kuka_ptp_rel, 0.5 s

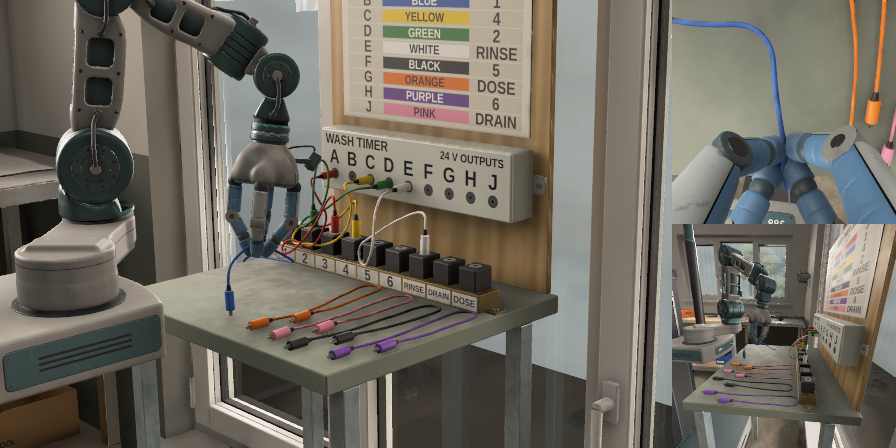R joints -45 72 -1 129 10 61 98, 372 -25 98, -18 0 -98, -68 -72 12, 0, tips 0 -8 159, 12 0 158, 0 8 159, -10 0 160. Torso joints 577. Base. Camera -643 -1367 523, 64 73 -23, 75 -66 -2

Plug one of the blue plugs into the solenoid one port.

PTP_REL {A1 1.45, A2 -4.08, A3 9.99, A4 -3.24, A5 -2.51, A6 -6.61, A7 5.37}
